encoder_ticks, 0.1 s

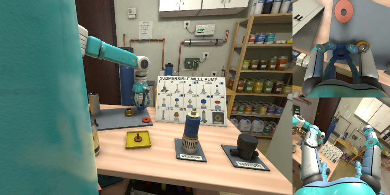R joints 75 13 -2 122 64 -84 125, 370 14 598, 31 95 -7, 91 -32 -25, 126, tips 0 -73 123, 72 0 123, 0 72 123, -72 0 123. L joints 31 82 -45 75 -91 73 -143, 404 616 58, -1 1 -100, -79 -62 0, 36, tips 0 23 123, 25 0 123, 0 -26 123, -25 0 123. Torso joints 432. Base. Head 60 19. Camera 124 81 309, 48 82 -33, 86 -51 0
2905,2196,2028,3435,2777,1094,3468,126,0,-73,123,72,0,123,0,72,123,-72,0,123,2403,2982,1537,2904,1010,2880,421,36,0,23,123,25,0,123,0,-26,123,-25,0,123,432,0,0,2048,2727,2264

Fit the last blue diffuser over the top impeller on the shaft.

2905,2196,2029,3435,2778,1094,3468,126,0,-73,123,72,0,123,0,72,123,-72,0,123,2424,3028,1554,2964,1032,2925,501,21,0,12,118,8,0,116,0,-11,116,-8,0,116,432,0,0,2048,2726,2264
